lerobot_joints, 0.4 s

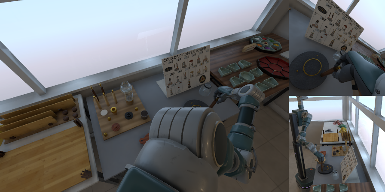R joints -37 16 97 78 60 -68 -41, -88 -679 165, 2 -1 -100, 58 -82 2, 5, tips 13 33 125, 18 62 125, 6 45 69, -10 42 62, -21 41 56. Torso joints 811. Base. Head -61 53. Camera 83 -71 804, 29 -53 -80, -88 -48 0
{"j1.pos": -36.8, "j2.pos": 15.9, "j3.pos": 97.0, "j4.pos": 78.5, "j5.pos": 59.6, "j6.pos": -67.7, "j7.pos": -41.4, "grip.pos": 5, "thumb_x.pos": 12.5, "thumb_y.pos": 33.1, "thumb_z.pos": 124.7, "index_x.pos": 17.5, "index_y.pos": 61.6, "index_z.pos": 125.1, "middle_x.pos": 6.4, "middle_y.pos": 44.8, "middle_z.pos": 69.3, "ring_x.pos": -10.1, "ring_y.pos": 41.9, "ring_z.pos": 62.0, "little_x.pos": -21.4, "little_y.pos": 40.9, "little_z.pos": 55.7, "t1.pos": 810.5, "forward.pos": 0.0, "left.pos": 0.0, "turn_left.pos": 0.0, "pan.pos": -61.3, "tilt.pos": 52.8}

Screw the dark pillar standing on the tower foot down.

{"j1.pos": -36.8, "j2.pos": 15.8, "j3.pos": 97.0, "j4.pos": 78.7, "j5.pos": 59.5, "j6.pos": -67.7, "j7.pos": -41.3, "grip.pos": 12, "thumb_x.pos": 16.3, "thumb_y.pos": 28.8, "thumb_z.pos": 124.5, "index_x.pos": 14.7, "index_y.pos": 66.8, "index_z.pos": 125.1, "middle_x.pos": 6.4, "middle_y.pos": 44.8, "middle_z.pos": 68.9, "ring_x.pos": -10.2, "ring_y.pos": 41.9, "ring_z.pos": 61.6, "little_x.pos": -21.4, "little_y.pos": 41.0, "little_z.pos": 55.3, "t1.pos": 810.5, "forward.pos": -0.1, "left.pos": -0.1, "turn_left.pos": 0.0, "pan.pos": -61.2, "tilt.pos": 52.8}
